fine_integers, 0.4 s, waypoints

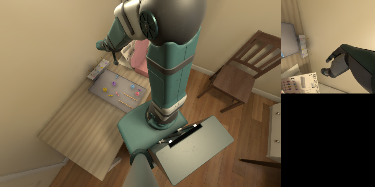R 557 47 419, 48 -43 -77, 67 74 0, 15, tips 15 26 124, 15 68 126, 7 44 74. Base. Head -30 66. Camera -8 143 944, 36 -20 -91, -49 -87 0
55672,4691,41900,8909,23077,-3197,1458,1505,2620,12419,1522,6770,12561,658,4384,7411,0,0,0,-5150,11480

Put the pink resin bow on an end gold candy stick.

55663,4681,41954,8909,23070,-3196,1438,1506,2631,12419,1510,6744,12559,654,4400,7419,3369,216,1381,-5149,11477
